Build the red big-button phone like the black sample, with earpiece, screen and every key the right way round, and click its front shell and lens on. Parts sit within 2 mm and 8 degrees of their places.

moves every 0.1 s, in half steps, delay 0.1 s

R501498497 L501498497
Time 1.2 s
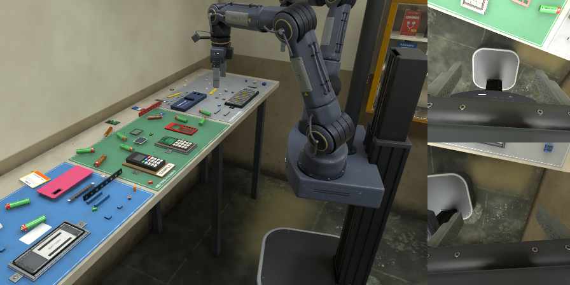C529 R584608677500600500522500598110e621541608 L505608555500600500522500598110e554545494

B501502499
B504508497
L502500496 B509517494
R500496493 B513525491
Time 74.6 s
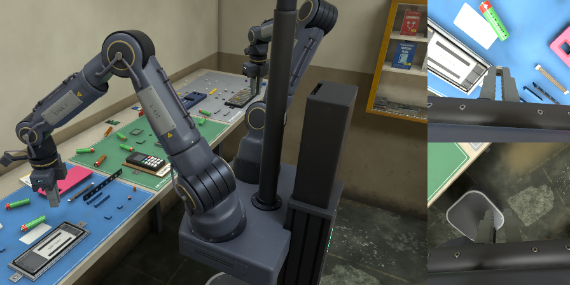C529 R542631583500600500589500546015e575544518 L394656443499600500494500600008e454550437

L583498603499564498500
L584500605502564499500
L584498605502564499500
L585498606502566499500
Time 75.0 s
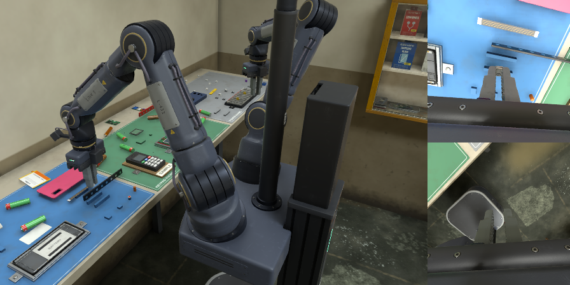C529 R542631583500600500589500546015e575544518 L411656465500600500541500591008e464546439

L587500605500566500500
L584500605500564500500e528502537
L585498606502566499500e527506542
L581498604502564499500
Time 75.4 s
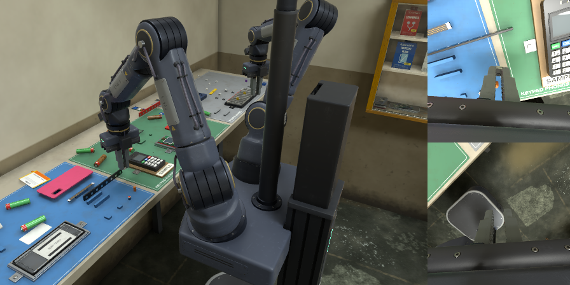C529 R542631583500600500589500546015e575544518 L430656488499600500579501561008e470546445

L583500603500564500500
L583500603500564500500
L586498608502566499500
L585498606502564499500
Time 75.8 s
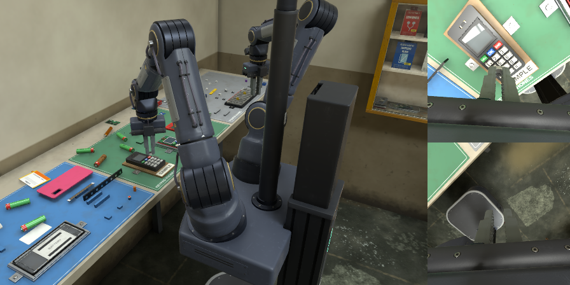C529 R542631583500600500589500546015e575544518 L448656511499600499599501517008e475548455

L583500603502564499500
L582502601500564500500e521538563
L580508598500558500500e525544565
L570518588502544499500e521546563
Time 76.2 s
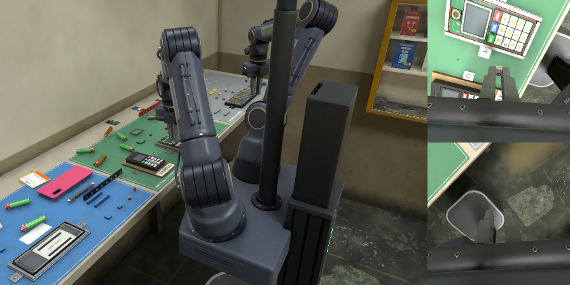C529 R542631583500600500589500546015e575544518 L466656534499600499595500469008e479555467

L550526563502528499500
L527530532
L510524510
hold
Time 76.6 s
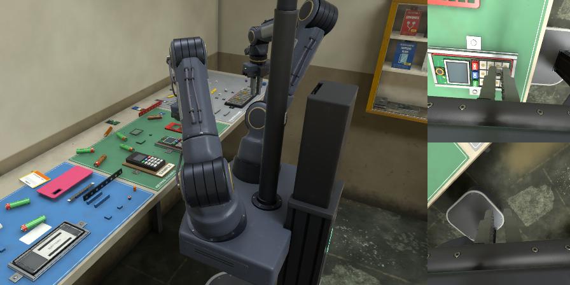C529 R542631583500600500589500546015e575544518 L475662545500600499588500453008e483563478

hold
hold
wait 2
L497498495
hold
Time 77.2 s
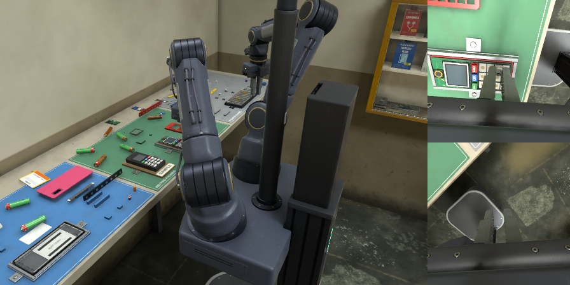C529 R542631583500600500589500546015e575544518 L475663546500600500589500454008e483564479

L499500496
hold
hold
L501504497
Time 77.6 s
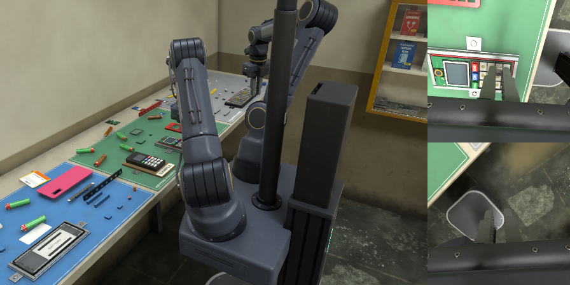C529 R542631583500600500589500546015e575544518 L474663545500600500589500454008e482564479

L501510497500502500500
L499512496
L501510497
L501506497
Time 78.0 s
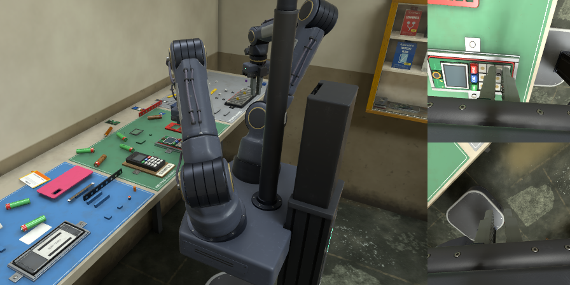C529 R542631583500600500589500546015e575544518 L474665545500600500588500453008e482565479

hold
hold
L501500497500500500507
hold
hold
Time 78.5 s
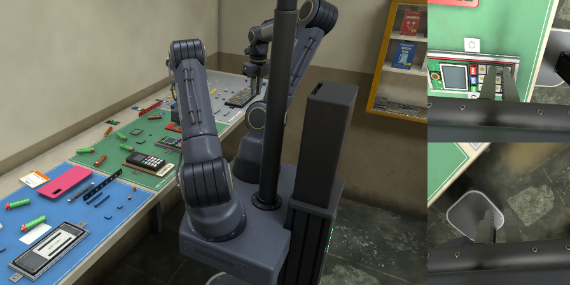C529 R542631583500600500589500546015e575544518 L474666545500600500588500453008e482565480

hold
L501488497
L498470494
L488454472503494501500
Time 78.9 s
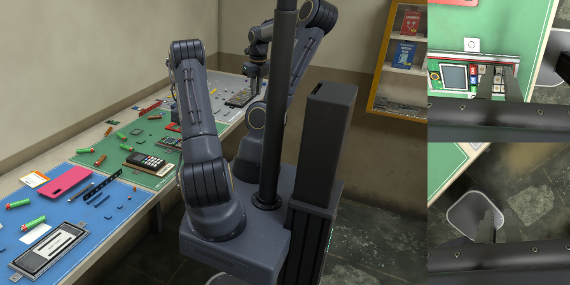C529 R542631583500600500589500546015e575544518 L474665545500600499588500453015e482565479

L469444437500482500500
L451450407500470500500
L442462392500458500500
L438472382500452500500
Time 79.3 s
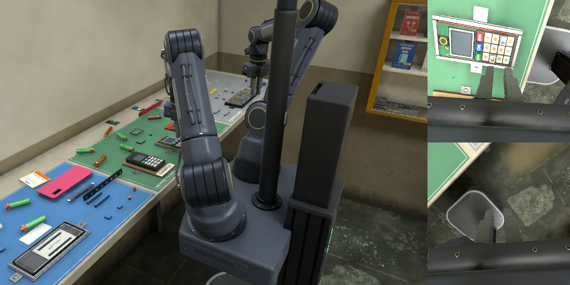C529 R542631583500600500589500546015e575544518 L468655534500600500593500464015e480555468

L438478378500450500500e494456417
L438480378500452500500e497464417
L441480378498452501500
L441480378498450501500
